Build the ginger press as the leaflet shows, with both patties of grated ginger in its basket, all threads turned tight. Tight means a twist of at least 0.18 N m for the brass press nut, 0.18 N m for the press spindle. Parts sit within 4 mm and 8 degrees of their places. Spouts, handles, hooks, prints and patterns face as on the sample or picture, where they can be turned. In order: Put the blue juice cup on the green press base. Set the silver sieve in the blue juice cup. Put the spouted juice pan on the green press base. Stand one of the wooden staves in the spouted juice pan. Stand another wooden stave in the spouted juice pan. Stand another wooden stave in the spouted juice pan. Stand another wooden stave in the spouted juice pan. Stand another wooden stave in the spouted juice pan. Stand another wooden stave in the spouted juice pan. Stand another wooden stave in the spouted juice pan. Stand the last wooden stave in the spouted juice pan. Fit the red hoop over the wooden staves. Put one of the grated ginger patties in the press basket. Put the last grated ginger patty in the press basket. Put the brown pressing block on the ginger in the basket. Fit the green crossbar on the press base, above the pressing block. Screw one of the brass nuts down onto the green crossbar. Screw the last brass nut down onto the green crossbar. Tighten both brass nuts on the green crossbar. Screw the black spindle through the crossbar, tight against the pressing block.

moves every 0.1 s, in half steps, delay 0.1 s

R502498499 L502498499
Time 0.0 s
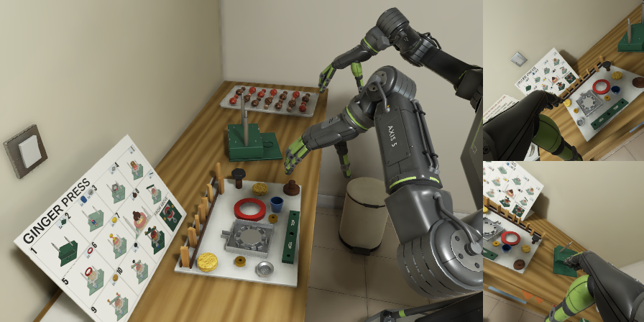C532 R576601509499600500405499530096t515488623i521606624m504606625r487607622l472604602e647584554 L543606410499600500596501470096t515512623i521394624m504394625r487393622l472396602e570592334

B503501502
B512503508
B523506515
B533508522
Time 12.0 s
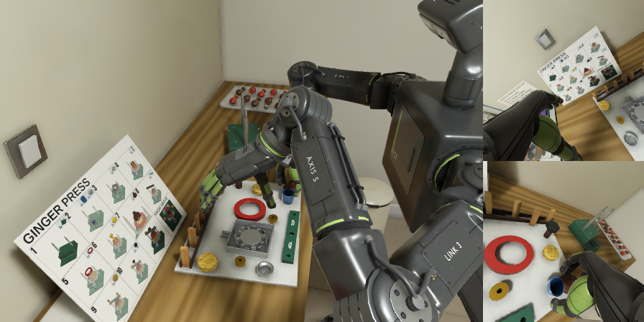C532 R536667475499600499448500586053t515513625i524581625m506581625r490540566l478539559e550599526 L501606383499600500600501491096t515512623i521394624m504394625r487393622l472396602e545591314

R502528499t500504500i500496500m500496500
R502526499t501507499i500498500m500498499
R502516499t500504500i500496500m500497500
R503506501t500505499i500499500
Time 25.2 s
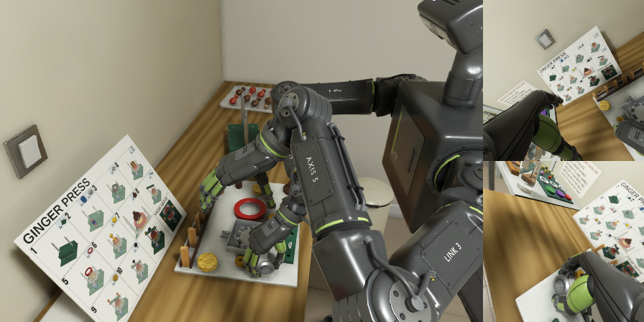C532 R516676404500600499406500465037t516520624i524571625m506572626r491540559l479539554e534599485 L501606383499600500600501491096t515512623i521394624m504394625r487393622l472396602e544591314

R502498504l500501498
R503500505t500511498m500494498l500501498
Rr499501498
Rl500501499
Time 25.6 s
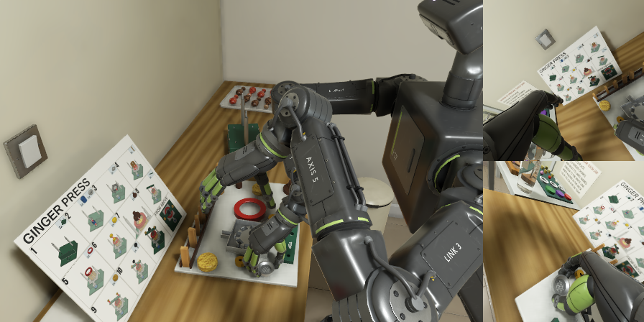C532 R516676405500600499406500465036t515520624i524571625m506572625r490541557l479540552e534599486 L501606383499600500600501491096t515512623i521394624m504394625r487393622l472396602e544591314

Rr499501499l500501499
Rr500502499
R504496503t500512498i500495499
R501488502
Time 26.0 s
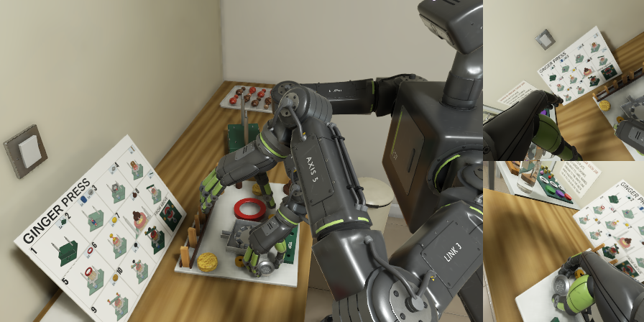C532 R516676405500600499406500465036t515520624i524571625m506572625r490543556l478541551e534599486 L501606383499600500600501491096t515512623i521394624m504394625r487393622l472396602e544591314

R500478504
R504464516500506500500
R506454533500514500500
R508456559500524500500e506472542
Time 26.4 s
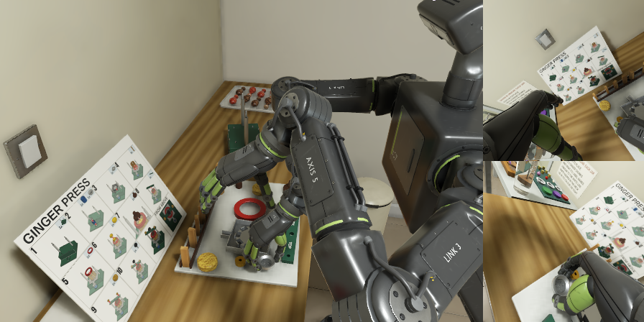C532 R516669408500600500405500469036t515520624i524571625m506572625r490543556l478541551e534595489 L501606383499600500600501491096t515512623i521394624m504394625r487393622l472396602e544591314

R511462584500534500500e512474554
R514470603499540498500e517478570
R516476615499546498500e524486573
R518482619502548499500e527490571
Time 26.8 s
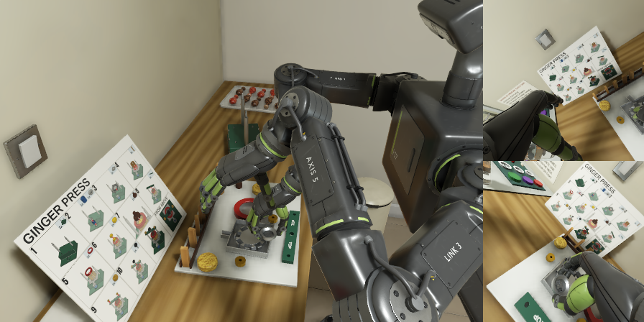C532 R519663429500600498400500498036t515520624i524571625m506572625r490543556l478541551e538591504 L501606383499600500600501491096t515512623i521394624m504394625r487393622l472396602e544591314

R519486621502548499500e534494575
R515488618502546499500e539494577
R516490620502548499500e544492574
R515490622502548499500
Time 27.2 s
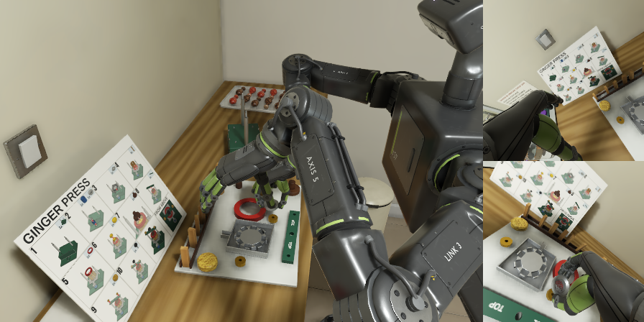C532 R522660455500600499406500534036t515520624i524571625m506572625r490543556l478541551e546589521 L501606383499600500600501491096t515512623i521394624m504394625r487393622l472396602e545592314

R514492621502548499500
R516492620502548499500e564496573
R516492620502548499500e569498566
R513492619502548499500e575500563
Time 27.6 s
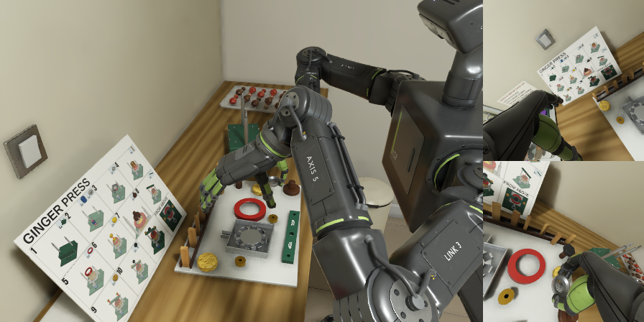C532 R524658482500600499424501565036t515520624i524571625m506572625r490543556l478541551e560589537 L501606383499600500600501491096t515512623i521394624m504394625r487393622l472396602e544592314

R513492619502548499500e575500556
R511490618502546499500e576498549
R511492620502546499500e578498543
R511494620502548499500
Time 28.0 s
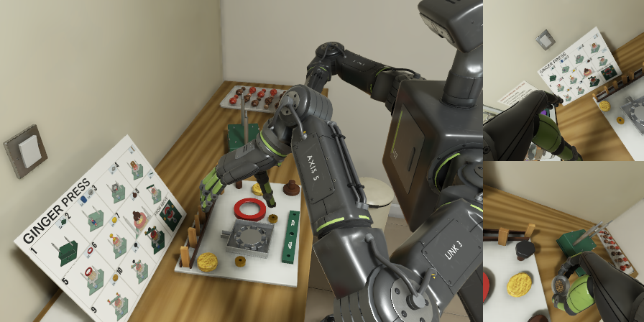C532 R526657508500600499452501588036t515520624i524571625m506572625r490543556l478541551e578589549 L501606383499600500600501491096t515512623i521394624m504394625r487393622l472396602e545592314

R509490619500548500500
R508492617500546500500
R506492618502546499500
R505496616502546499500
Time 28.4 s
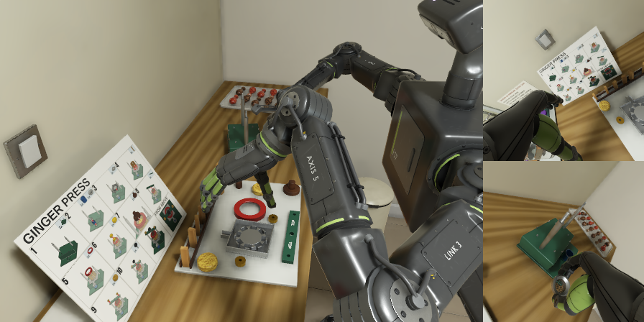C532 R527656535500600498486502599036t515520624i524571625m506572625r490543556l478541551e592591554 L501606383499600500600501491096t515512623i521394624m504394625r487393622l472396602e544592314

R501498616503546501500e520496503
R499506608503542501500
R495512597503538501500
R492526573502528499500
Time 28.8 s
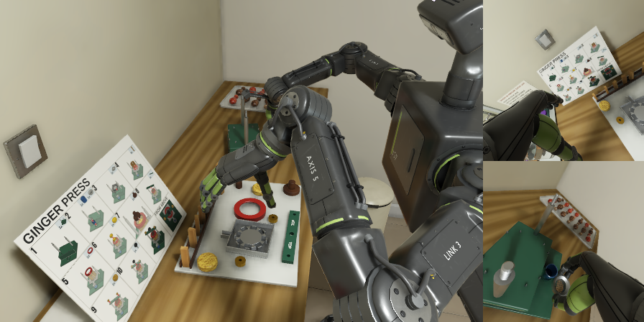C532 R527658559500600498519502598036t515520624i524571625m506572625r490543556l478541551e594591555 L501606383499600500600501491096t515512623i521394624m504394625r487393622l472396602e544592314

R489534548502518499500
R491530522502510499500
R496520504
R499508498
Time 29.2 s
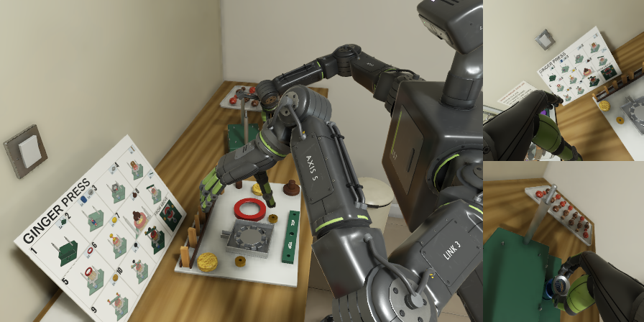C532 R524664566501600499527501596036t515520624i524571625m506572625r490543556l478541551e590592554 L501606383499600500600501491096t515512623i521394624m504394625r487393622l472396602e544592314

R501502497501500502500
hold
hold
hold
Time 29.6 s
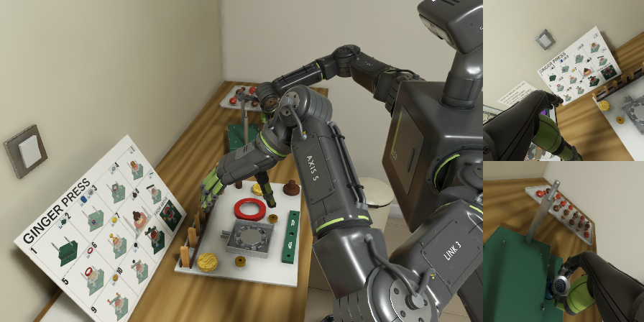C532 R524665566500600499528501596036t515520624i524571625m506572625r490543556l478541551e590593554 L501606383499600500600501491096t515512623i521394624m504394625r487393622l472396602e544592314

Rt502512498i499495499m500493498
R501496497
R502494495
hold
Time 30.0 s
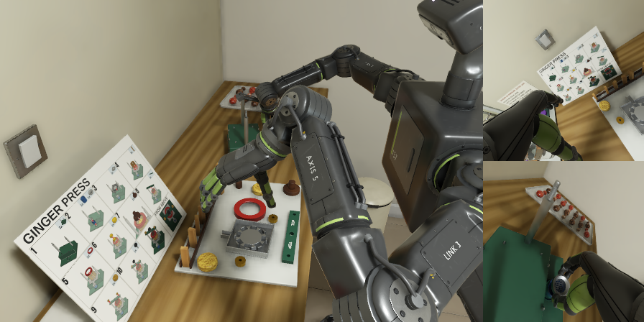C532 R524665566500600499527501596036t516520624i524571625m507572625r490543556l478541551e590593554 L501606383499600500600501491096t515512623i521394624m504394625r487393622l472396602e544592314

R501496497
hold
hold
R501502497501500502500
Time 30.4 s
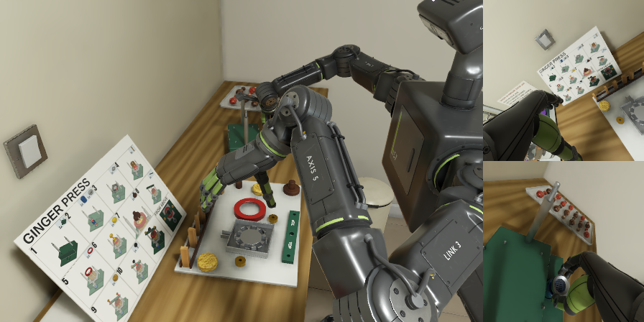C532 R524665566500600499527501596036t516520624i524571625m507572625r490543556l478541551e589593554 L501606383499600500600501491096t515512623i521394624m504394625r487393622l472396602e544592314

R501506497t499512498
R501506497501500502500
R502506499
R502508499
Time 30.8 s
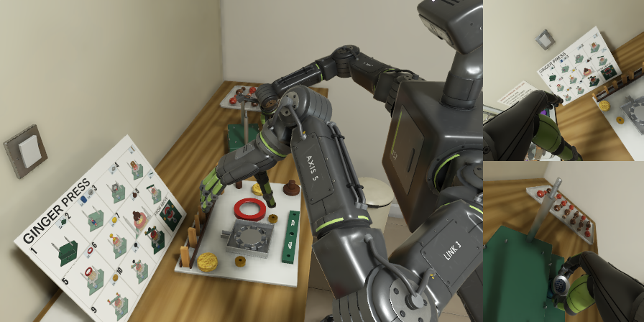C532 R524667565499600499527501596036t515520624i524571625m507572625r490543556l478541551e589593554 L501606383499600500600501491096t515512623i521394624m504394625r487393622l472396602e544592314

R502508499
R504508498
R503506496
R501502497
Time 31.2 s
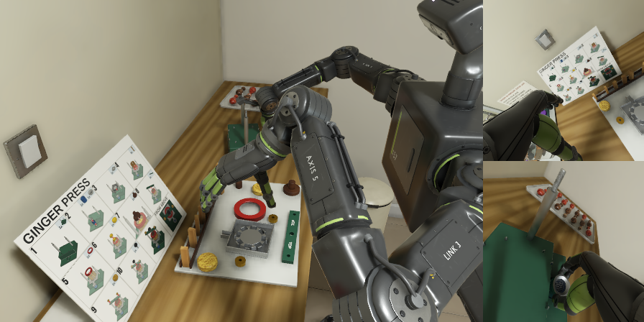C532 R524669566499600500528501596036t515520624i524570625m507572625r490543556l478541551e589594553 L501606383499600500600501491096t515512623i521394624m504394625r487393622l472396602e544592314

hold
hold
R502498499t501509499i499496499m500495499
R502496499t500503500i500499500m500498500
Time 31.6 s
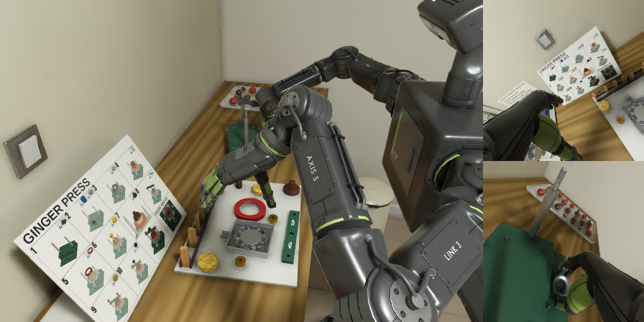C532 R524669565499600500528501596036t515520624i524570625m507572625r490543556l478541551e588594553 L501606383499600500600501491096t515512623i521394624m504394625r487393622l472396602e544592314

Rt500499500i500501500m500501500
Rt500497500i500504500m500503500
Rt500495500i500505500m500505500
Rt500493500i500509500m500508500r500498504l500500503
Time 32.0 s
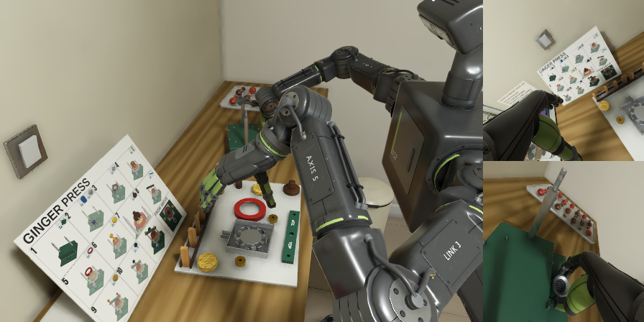C532 R524669566499600499528501596043t515517625i524574625m507575625r490543556l478541551e589594553 L501606383499600500600501491096t515512623i521394624m504394625r487393622l472396602e544592314

Rt500496500m500506500l500499503
Rr500498507l501498506
R502494499r500500504l500499504
R504486498r500500503l500500503
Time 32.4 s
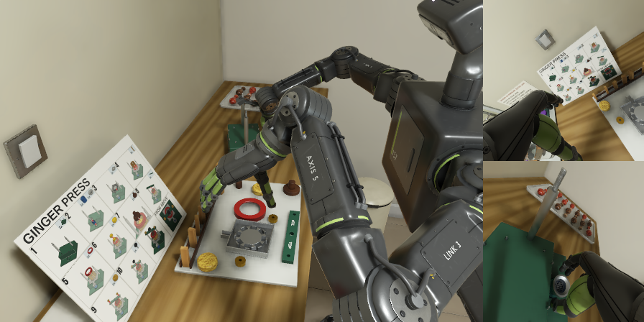C532 R524669566499600500528501596053t515513625i524581625m507581625r490541562l478540556e589594553 L501606383499600500600501491096t515512623i521394624m504394625r487393622l472396602e544592314

R502476495r500500502l500500502
R499462489500494500500r500500502
R498454479500482500500r500500502
R494460458500464500500r500500502l501500501
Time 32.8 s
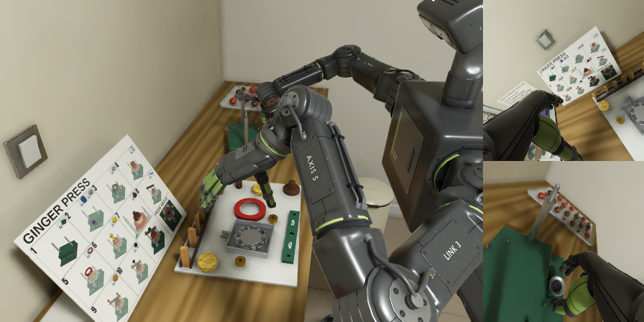C532 R523662563499600499521501598053t515513625i524581625m507581625r490541564l478540558e591592554 L501606383499600500600501491096t515512623i521394624m504394625r487393622l472396602e544592314

R491470437500448500500e520488503
R488480423501438502500r500499501
R487488417501432502500l500499501
R487492417500430500500
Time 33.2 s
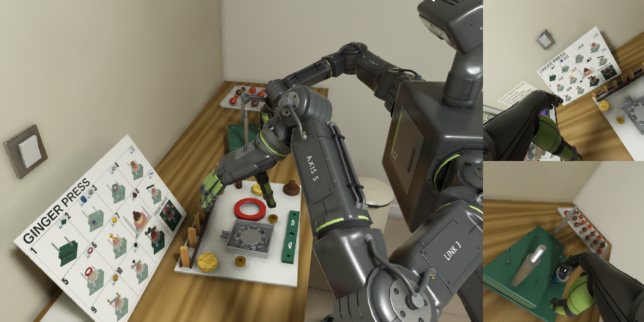C532 R521657548499600500477500597053t515513625i524581625m507581625r490540566l479539559e596591555 L501606383499600500600501491096t515512623i521394624m504394625r487393622l472396602e544592314

R489494416500430500500
R490496418500430500500
R490498418498430501500
R491500417498430501500
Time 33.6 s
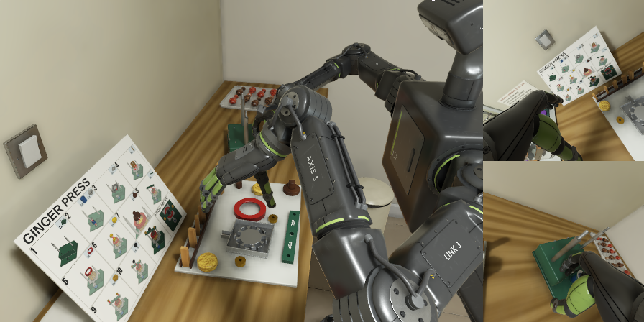C532 R518657530499600500430500572053t515513625i524581625m507581625r490540566l479539560e598592556 L501606383499600500600501491096t515512623i521394624m504394625r487393622l472396602e544592314

R491500417501430502500e499496498
R491500417501430502500e492492497
R491500417498430501500
R491502417498430501500
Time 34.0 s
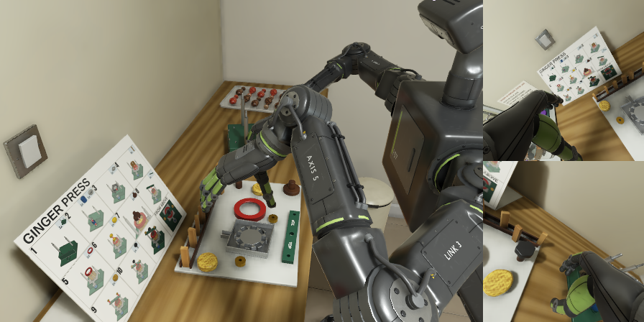C532 R516657512499600500403499526053t515513625i524581625m507581625r490540566l479539560e597591555 L501606383499600500600501491096t515512623i521394624m504394625r487393622l472396602e544592314

R491502417500430500500
R492504419500430500500
R492504419498430501500
R494504418498432501500e448484482
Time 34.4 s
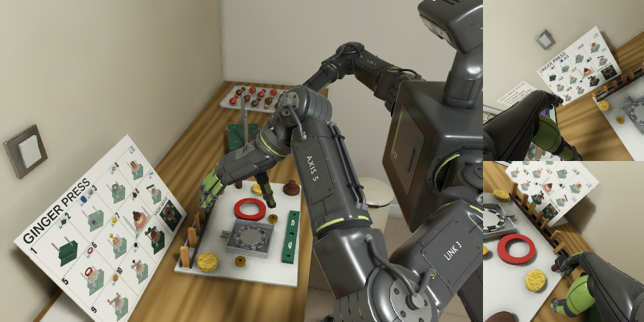C532 R514659494499600500404499472053t515513625i524581625m507581625r490540566l479539560e590590554 L501606383499600500600501491096t515512623i521394624m504394625r487393622l472396602e544592314

R492504419500432500500
R491504417501430502500
R491506417501428502500
R492508419500430500500
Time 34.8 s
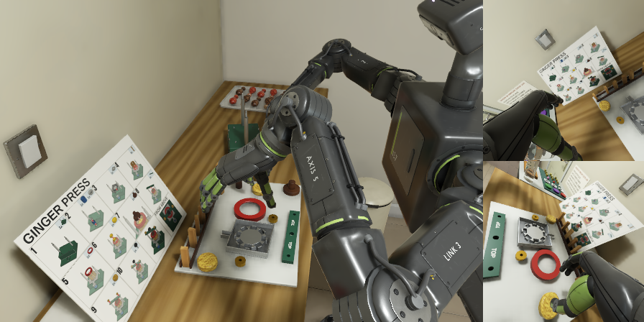C532 R512660475499600500431499427053t515513625i524581625m507581625r490540566l479539560e575586547 L501606383499600500600501491096t515512623i521394624m504394625r487393622l472396602e544592315

R491508420500430500500
R492510419500430500500
R492510419498430501500
R492510419499428503500e427538436
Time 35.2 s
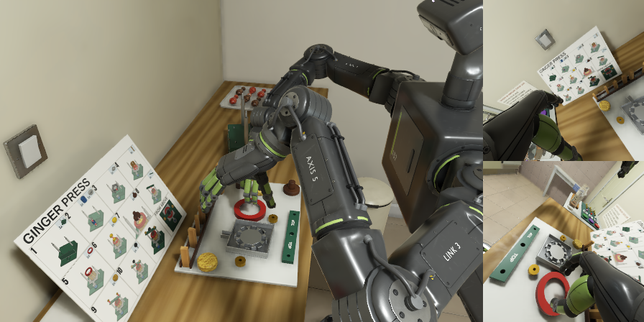C532 R510663458499600500477500403053t515513625i524581625m507581625r490540566l479539560e559591536 L501606383499600500600501491096t515512623i521394624m504394625r487393622l472396602e544592315

R492512419501428502500e428536424
R491514420500430500500e428536411
R491514424500434500500
R492512437499446503500
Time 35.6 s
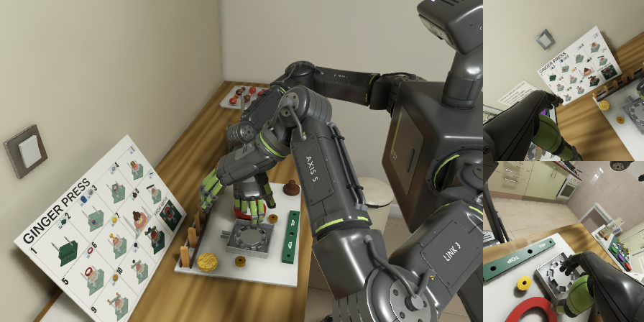C532 R508666440499600500529500404053t515513625i524581625m507581625r490540566l479539560e544599518 L501606383499600500600501491096t515512623i521394624m504394625r487393622l472396602e544592314

R495510451499456503500
R496508471501470502500
R498504483500484500500
R502502495500494500500
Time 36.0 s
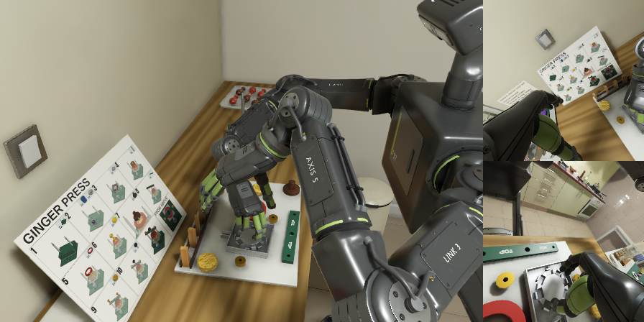C532 R507668432499600500551500414053t515513625i524581625m507581625r490540566l479539560e539603506 L501606383499600500600501491096t515512623i521394624m504394625r487393622l472396602e544592314

hold
R501498502
hold
hold
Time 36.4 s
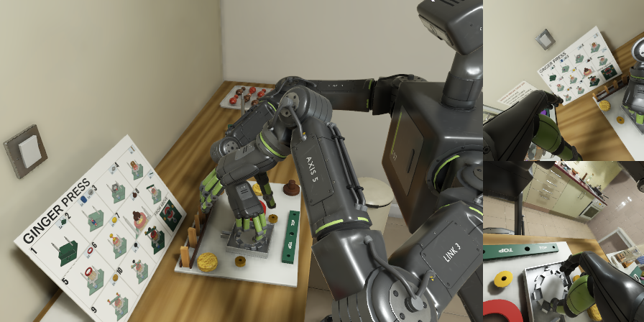C532 R507668431499600500552500415053t515513625i524581625m507581625r490540566l479539560e539603505 L501606383499600500600501491096t515512623i521394624m504394625r487393622l472396602e544592314

Rt500497500i499504501m499494498
Rt500489501i496513501m498478487
Rt500481500i495519500m499466468
Rt500479498i494519498m500472459
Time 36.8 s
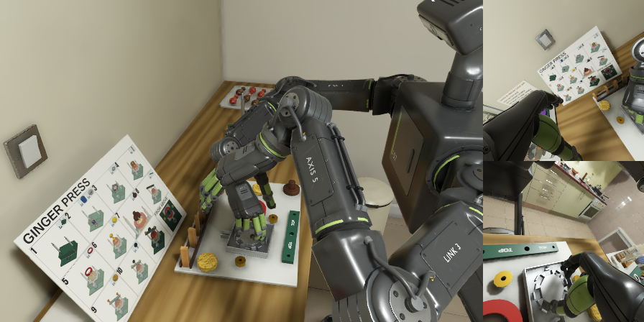C532 R506668431499600500552500415058t515503625i521593627m505559612r490540566l479539560e539603505 L501606383499600500600501491096t515512623i521394624m504394625r487393622l472396602e544592314

Rt500485497i494513497m501484467
Rt500492498i496506498m501495483
Rm501498493
Rm500500494
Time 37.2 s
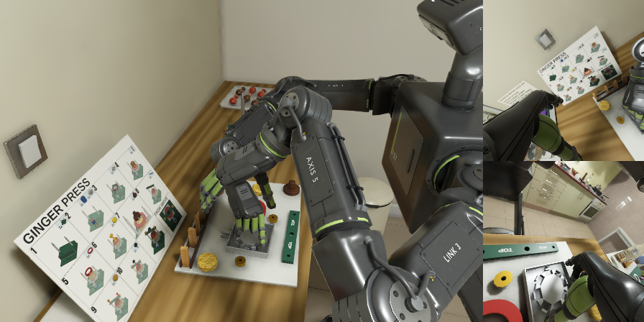C532 R506668431499600500552500415071t515488623i515605624m506543579r490540566l479539560e539603505 L501606383499600500600501491096t515512623i521394624m504394625r487393622l472396602e544592314

hold
Rm500500497
R502498504t500501500i500499500
R503502505500498500500
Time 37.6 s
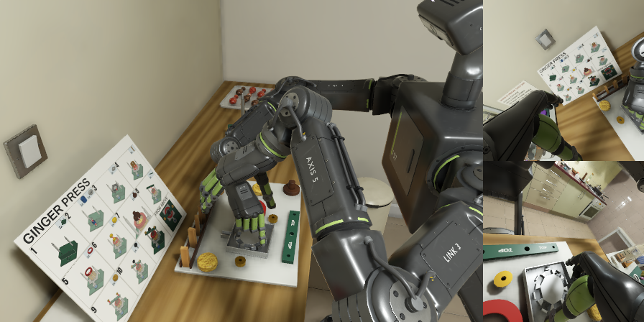C532 R506668431499600500552501415072t515488623i515605624m506543574r490540566l479539560e539603506 L501606383499600500600501491096t515512623i521394624m504394625r487393622l472396602e544592314

R504506507
R504512507
R504518507502500499500e500508496
R503524505e497508490
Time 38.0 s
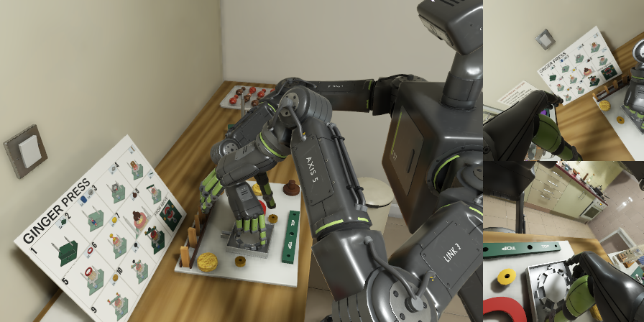C532 R507671433499600500553501415070t515489623i515605624m506543574r490540566l479539560e539604506 L501606383499600500600501491096t515512623i521394624m504394625r487393622l472396602e544592314

R503524501t500503501i500497501
R503518501
R503510501
hold
